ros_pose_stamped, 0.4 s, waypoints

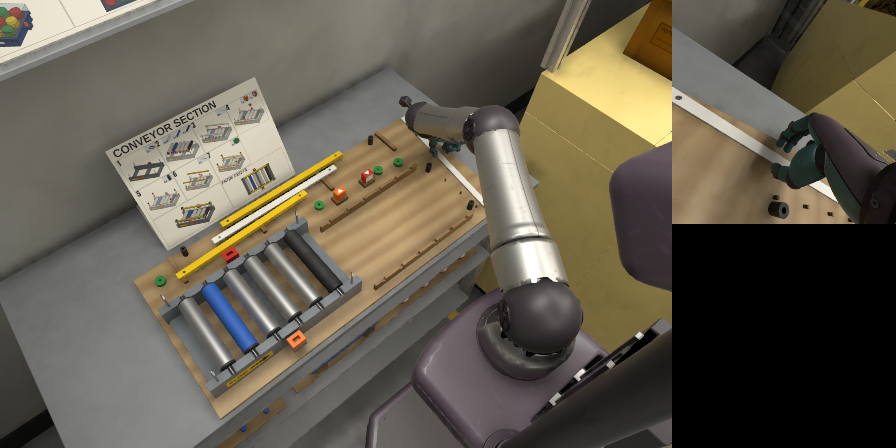R 606 -419 40, -1 -2 -100, -12 -99 2, 24, tips 15 27 124, 24 66 125, 6 66 125, -10 40 66, -22 39 60. Base. Camera 8 420 1130, 44 -33 -83, -61 -79 -1
pose: {position: {x: 0.6056, y: -0.4189, z: 0.0395}, orientation: {x: 0.998, y: -0.060, z: -0.002, w: 0.012}}
gripper: {position: 0.0236}
thumb: {thumb_x: 0.0150, thumb_y: 0.0273, thumb_z: 0.1244}
index: {index_x: 0.0236, index_y: 0.0660, index_z: 0.1251}
middle: {middle_x: 0.0061, middle_y: 0.0657, middle_z: 0.1252}
ring: {ring_x: -0.0098, ring_y: 0.0402, ring_z: 0.0660}
little: {little_x: -0.0215, little_y: 0.0391, little_z: 0.0597}
base: {forward: 0.0000, left: 0.0000, turn_left: 0.000}

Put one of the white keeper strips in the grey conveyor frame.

pose: {position: {x: 0.6059, y: -0.4188, z: 0.0280}, orientation: {x: 0.998, y: -0.059, z: -0.005, w: 0.012}}
gripper: {position: 0.0235}
thumb: {thumb_x: 0.0152, thumb_y: 0.0272, thumb_z: 0.1244}
index: {index_x: 0.0237, index_y: 0.0669, index_z: 0.1252}
middle: {middle_x: 0.0062, middle_y: 0.0656, middle_z: 0.1252}
ring: {ring_x: -0.0099, ring_y: 0.0401, ring_z: 0.0666}
little: {little_x: -0.0213, little_y: 0.0389, little_z: 0.0602}
base: {forward: 0.0002, left: -0.0004, turn_left: 0.000}
